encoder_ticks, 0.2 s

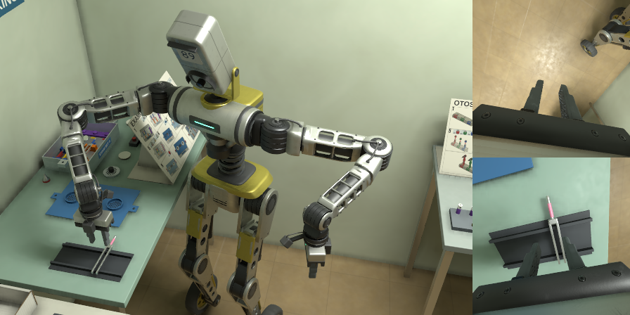R joints 90 40 -111 94 -91 70 36, 459 -190 900, -2 -1 -100, -33 95 0, 40. L joints 93 110 -105 124 -98 81 -44, 248 458 948, 1 1 -100, -85 -52 -1, 29. Torso joints 462. Base. Camera 1185 808 2105, -67 -43 -61, -53 85 -1
3075,2501,790,3123,1015,2850,2454,40,3107,3299,857,3455,934,2964,1548,29,462,0,0,2048

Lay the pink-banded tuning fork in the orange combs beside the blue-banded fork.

3064,2467,798,3089,1012,2841,2457,40,3107,3300,857,3455,935,2964,1548,29,462,0,0,2048
